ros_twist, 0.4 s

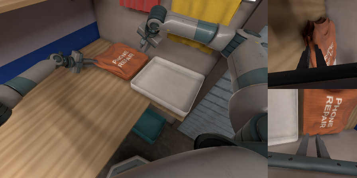R 718 -309 981, 51 -6 -86, 75 52 41, 24. L 835 5 859, 38 -74 -55, 25 -49 84, 18. Base. Head -20 52. Camera 127 -27 1405, 57 -21 -79, -34 -94 0

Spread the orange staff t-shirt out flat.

right_twist: {linear: {x: 0.000, y: 0.000, z: 0.000}, angular: {x: 0.00, y: 0.00, z: 0.00}}
right_gripper: {position: 0.024}
left_twist: {linear: {x: 0.003, y: -0.003, z: 0.009}, angular: {x: 0.00, y: 0.00, z: 0.00}}
left_gripper: {position: 0.003}
cmd_vel: {linear: {x: 0.000, y: 0.000}, angular: {z: 0.000}}
head: {pan: 0.00, tilt: 0.00}
